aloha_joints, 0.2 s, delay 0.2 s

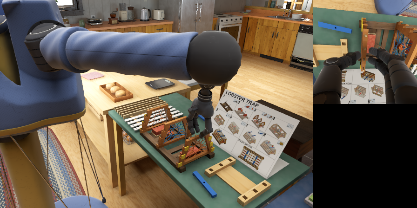R joints 105 58 -116 119 -71 2 49, 644 -347 961, -1 8 -100, -19 98 8, 19, tips 0 -22 176, 15 20 178, -15 20 178. Torso joints 771. Camera 96 -1127 1575, 35 82 -45, 92 -39 1
[1.827, 1.011, -2.028, 2.081, -1.239, 0.036, 0.850, 0.13, 0.000, -0.022, 0.176, 0.015, 0.020, 0.178, -0.015, 0.020, 0.178, 0.771]

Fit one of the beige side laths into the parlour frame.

[1.873, 0.958, -1.963, 2.115, -1.303, 0.105, 0.944, 0.09, 0.000, -0.019, 0.176, 0.015, 0.016, 0.178, -0.015, 0.019, 0.178, 0.777]
